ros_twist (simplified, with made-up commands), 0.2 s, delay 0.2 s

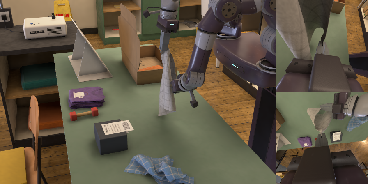R 425 -40 340, 11 0 -99, -5 100 -1, 2. L 365 -22 145, -1 -79 -62, -100 1 1, 2. Base. Camera 847 1189 815, -22 -86 -47, -97 25 -1

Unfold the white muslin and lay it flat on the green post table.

right_twist: {linear: {x: -0.017, y: -0.025, z: -0.004}, angular: {x: 0.02, y: 0.04, z: -0.37}}
right_gripper: {position: 0.000}
left_twist: {linear: {x: 0.000, y: 0.034, z: 0.020}, angular: {x: 0.16, y: 0.02, z: 0.00}}
left_gripper: {position: 0.000}
cmd_vel: {linear: {x: 0.000, y: 0.000}, angular: {z: 0.00}}
